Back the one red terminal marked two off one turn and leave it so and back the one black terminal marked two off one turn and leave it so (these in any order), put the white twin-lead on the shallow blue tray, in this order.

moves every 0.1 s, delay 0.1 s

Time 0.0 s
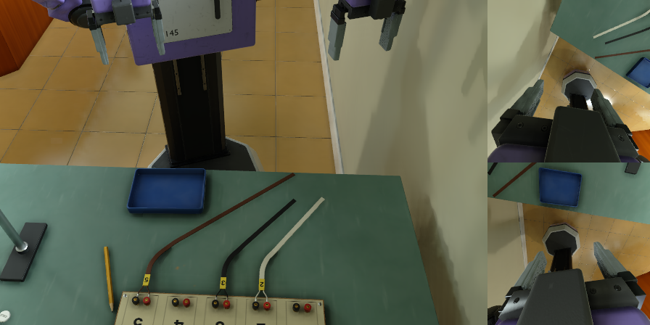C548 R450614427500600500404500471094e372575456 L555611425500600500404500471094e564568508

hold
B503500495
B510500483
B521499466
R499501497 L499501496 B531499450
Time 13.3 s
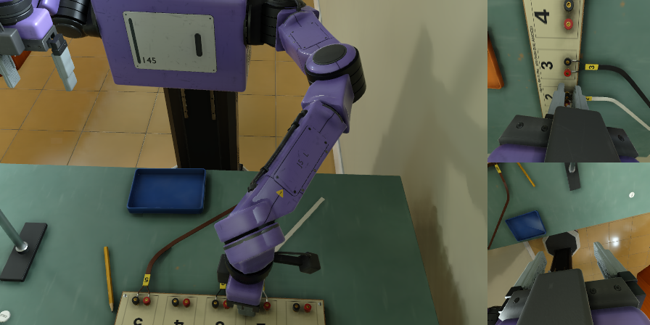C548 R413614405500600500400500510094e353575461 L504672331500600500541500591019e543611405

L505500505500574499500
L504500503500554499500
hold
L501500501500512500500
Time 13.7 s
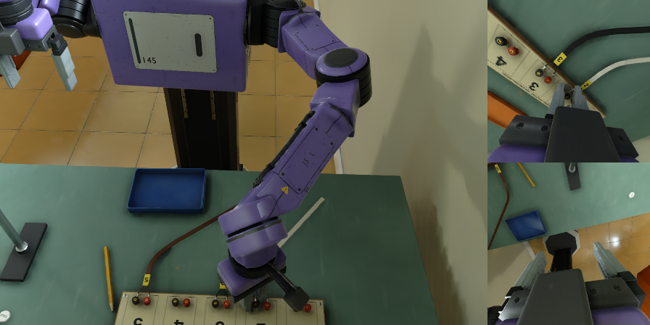C548 R413614405500600500400500510094e353575461 L505672333500600500588500547019e546613406

hold
hold
hold
L500500500500500500481
hold
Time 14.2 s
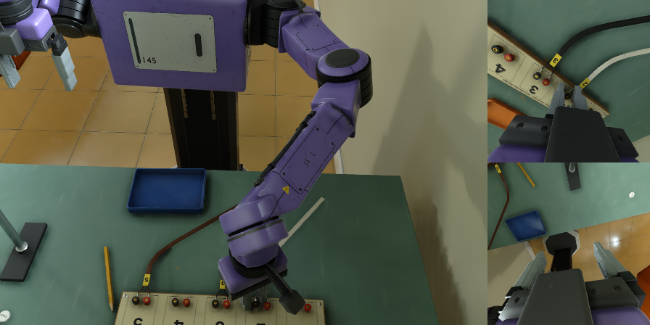C548 R413614405500600500400500510094e353575461 L505672333500600500590500544019e546613406

hold
hold
L499500499500487500500e499502500
L497500498500464500500
L496500496500443500500
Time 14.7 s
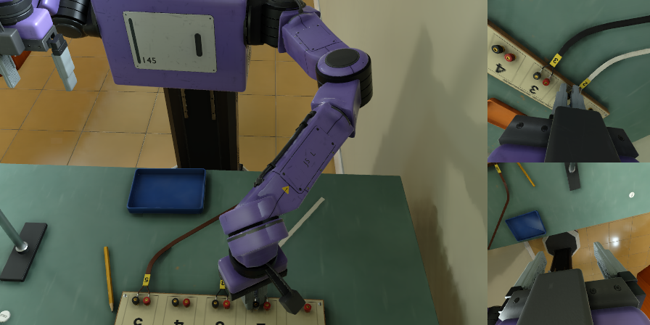C548 R413614405500600500400500510094e353575461 L505672333500600500587500549011e545613406

L496500494500430500500e488492498
L497500493500425500500e487492498
L498500492500423500500e487493499
L500500492500422500500e487493499
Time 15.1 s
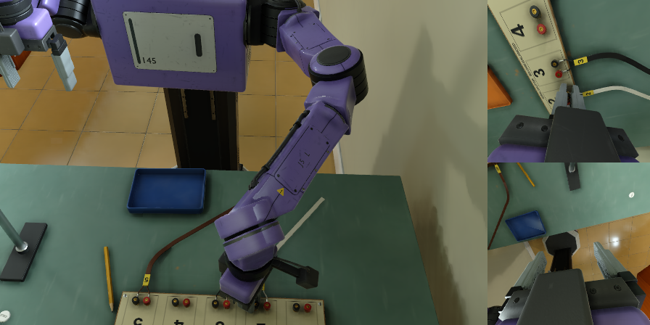C548 R413614405500600500401500510094e353575461 L504672331500600500531500595011e541610405

L502500492500422500500
L503500493500422500500
L505500494500423500500
L505500496500436500500
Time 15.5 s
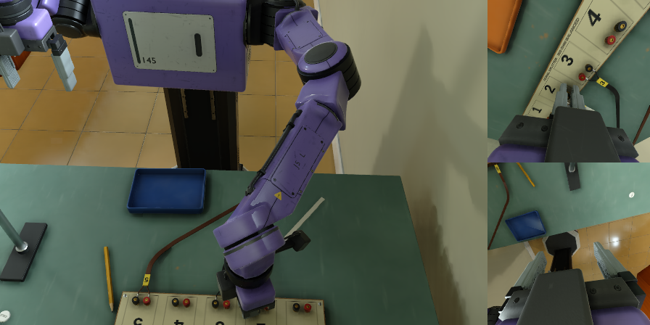C548 R413614405500600500400500510094e353575461 L504672328500600500448500586011e537608405

L504500498500458500500
hold
hold
hold
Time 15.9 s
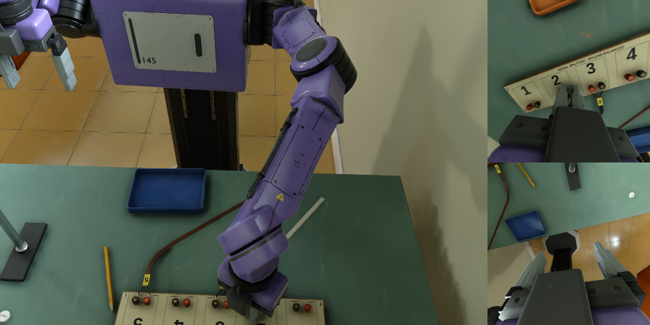C548 R413614405500600500400500510094e353575461 L505672327500600500415500553011e536606405

L500500501
L500500501500500500510
L500500501500500500508
L500498500500502500500
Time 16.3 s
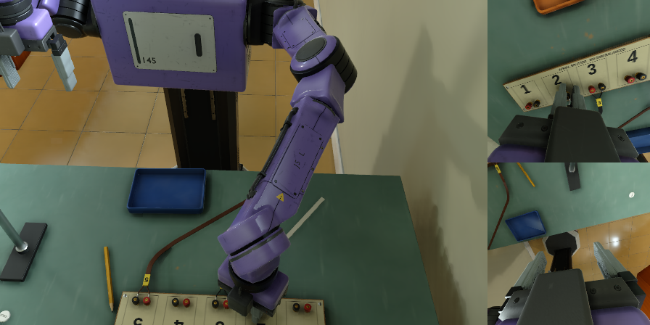C548 R413614405500600500400500510094e353575461 L505672327500600500415500552021e536606405

L499493500500507500500
L499487501500517500500e503499501
L501486504500536500500e509499502
L506488507500556499500e516502503
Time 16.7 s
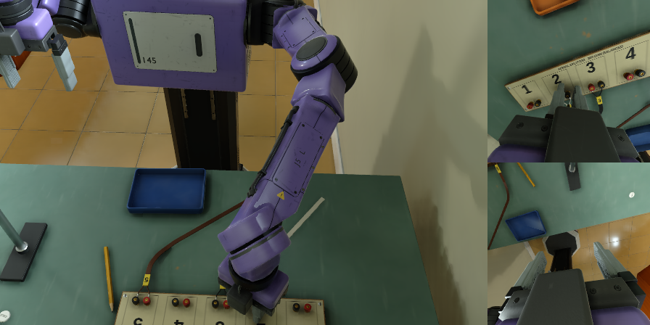C548 R413614405500600500400500510094e353575461 L505670327500600500420500560019e537606405

L514494508500570499500
L522497506500577500500
L525500501500579500500
L523502497500579500500e515515502
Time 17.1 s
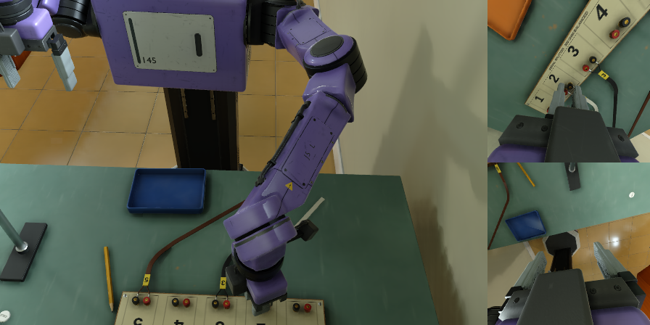C548 R413614405500600500400500510094e353575461 L509668329500600500482500598019e544607406

L514506495500577500500e505516498
L505509494500574500500e499517497
L499511494499568500500e496516495
L497512495499559500500e496515496
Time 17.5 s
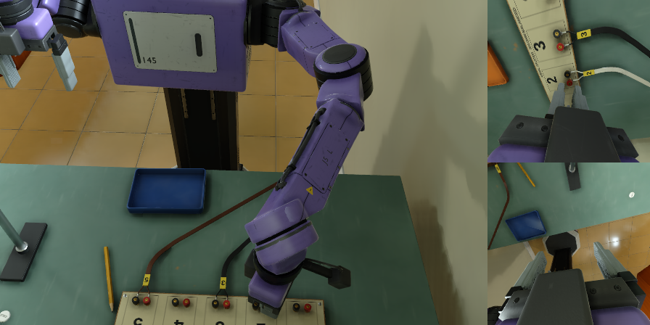C548 R413614405500600500400500510094e353575461 L514670328500600500561500579019e544612406

L497509497499541500500
hold
hold
hold
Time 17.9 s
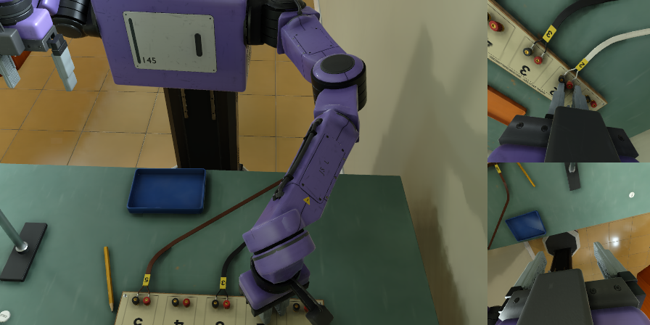C548 R413614405500600500400500510094e353575461 L513672327500600500589500545019e544615405

hold
hold
L500500500500500500481
hold
hold
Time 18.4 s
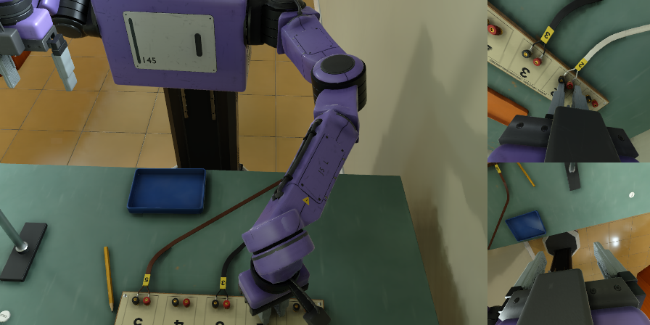C548 R413614405500600500400500510094e353575461 L513672327500600500590500545011e544615405

hold
L501499501500487500500
L503499503500465500500
L505499504500443500500
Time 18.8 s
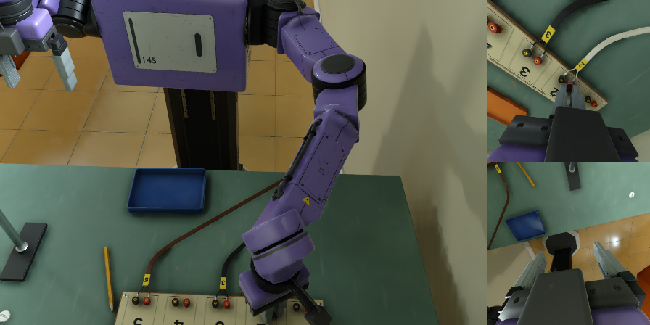C548 R413614405500600500400500510094e353575461 L513672327500600500584500555011e544614405

L505499506500430500500e508490504
L504499507501425500500e507490505
L502499508501423500500e505488504
L501499508501423500500e504486505
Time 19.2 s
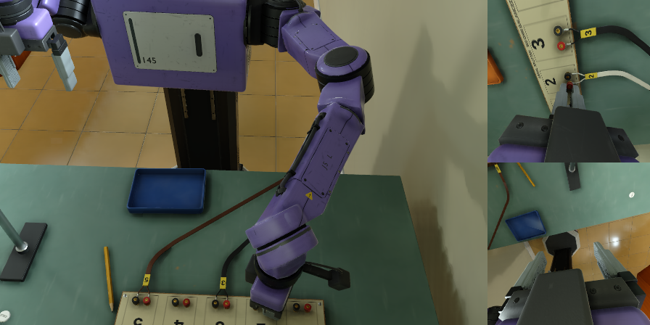C548 R413614405500600500400500510094e353575461 L514672329500600499520501598011e547611407

L499500508501422500500e502485505
L497500508501422501500e501485504
L496500507500422501500e499484503
L496500505500435501500e497486502
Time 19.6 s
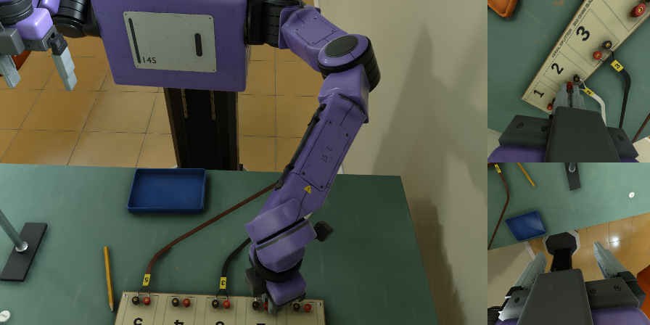C548 R413614405500600500400500510094e353575461 L514672331500600500440500580011e547606408

L497500503500458500500e498493501
hold
hold
hold
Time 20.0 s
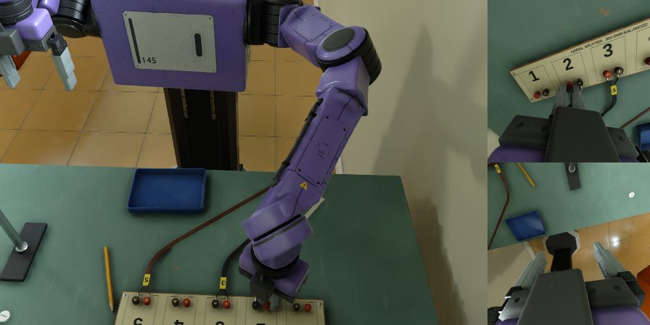C548 R413614405500600500400500510094e353575461 L513672332500600500415500553011e547604408

hold
L500500500500500500510
L500500500500500500508
L500500500500504500500
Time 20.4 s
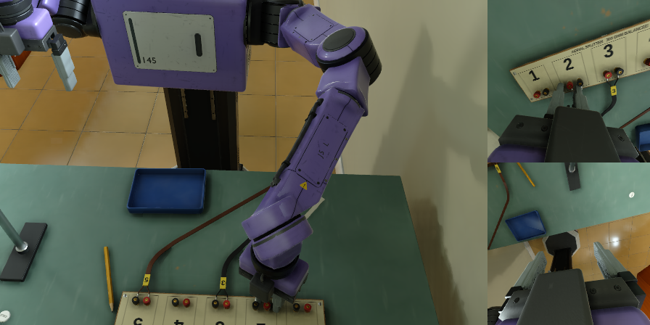C548 R413614405500600500400500510094e353575461 L513672332500600500415500553019e547604408

L502499499500523500500
L503499497500546500500
L504500495500565500500
L504500493500574500500e500515496
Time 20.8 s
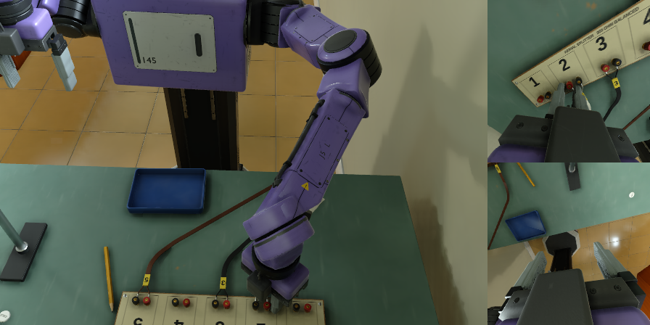C548 R413614405500600500400500510094e353575461 L514672331500600500441500580019e547606408

L503500492500577500500e499517496
L502500492500577500500e497518495
L500500493500577499500e495516495
L498500493499577499500
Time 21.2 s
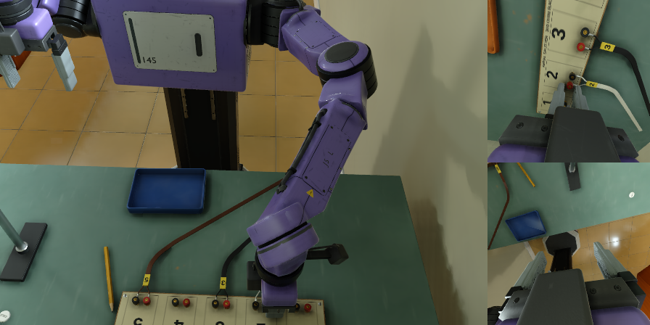C548 R413614405500600500400500510094e353575461 L514672329500600500520500598019e546611406

L496500494499578500500
L495500494500574500500
L496500496500554500500
L497500498500531500500
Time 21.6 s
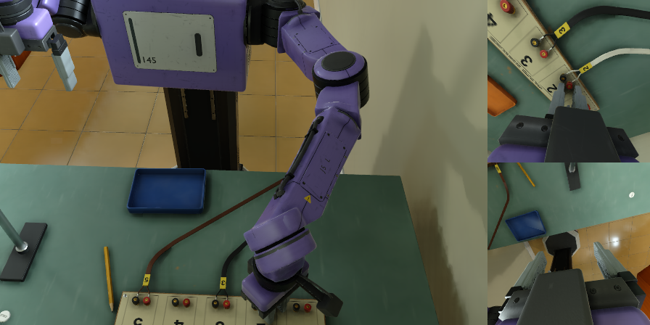C548 R413614405500600500400500510094e353575461 L513672327500600500584500554019e544614405

hold
L500500500
hold
hold
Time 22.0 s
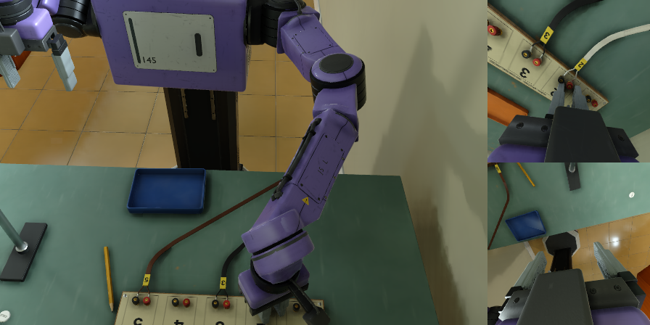C548 R413614405500600500400500510094e353575461 L513672327500600500590500544019e543614405

hold
L500500500500500500481
hold
hold
hold
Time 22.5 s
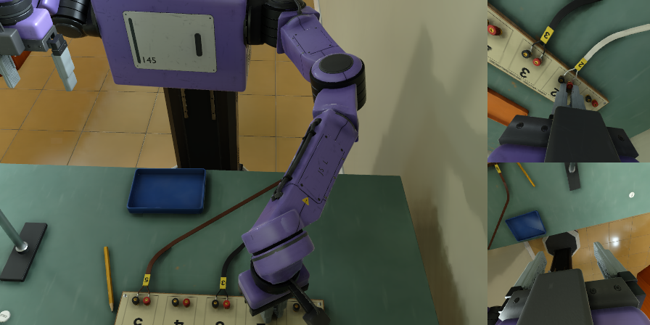C548 R413614405500600500400500510094e353575461 L513672327500600500590500544011e543615405

L501500501500487500500
L503500502500464500500e504497502
L504500504500442500500
L504500506500429500500
L504500507500425500500e509489505
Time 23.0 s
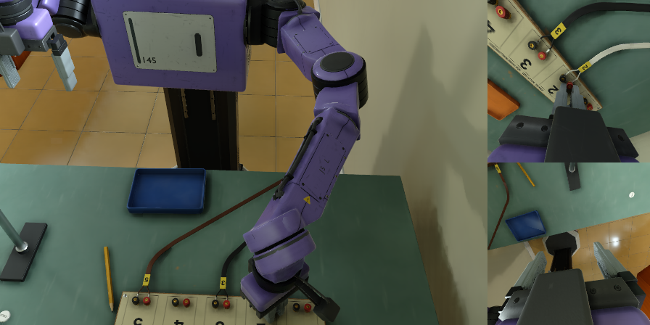C548 R413614405500600500400500510094e353575461 L514672328500600500566500575011e545613406

L502500508500423500500e508488505
L500500508500423500500e506488504
L499500508500423500500e503485504
L497500508500423501500e502484504
